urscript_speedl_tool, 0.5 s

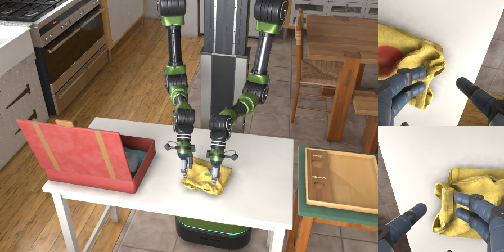R -27 1123 1328, 7 100 -2, 19 0 98, 38, tips 0 -28 146, 12 27 146, -12 27 147. L 90 1123 1282, -7 100 2, -12 1 -99, 42, tips 0 30 146, 12 -29 147, -12 -29 147. Base. Camera 1232, -1 56 83, 100 1 0

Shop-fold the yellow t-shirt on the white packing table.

speedl(in_tool([-0.010, 0.005, 0.063, 0.01, -0.02, -0.04]), a=5) # right
rq_move(162) # right
set_thumb([0.000, 0.000, 0.000]) # right
set_index([0.000, 0.000, 0.000]) # right
set_middle([0.000, 0.000, 0.000]) # right
speedl(in_tool([-0.020, -0.017, 0.064, 0.01, -0.05, -0.01]), a=5) # left
rq_move(146) # left
set_thumb([0.000, 0.000, 0.000]) # left
set_index([0.000, 0.000, 0.000]) # left
set_middle([0.000, 0.000, 0.000]) # left
set_base([0.000, 0.000, 0.000])
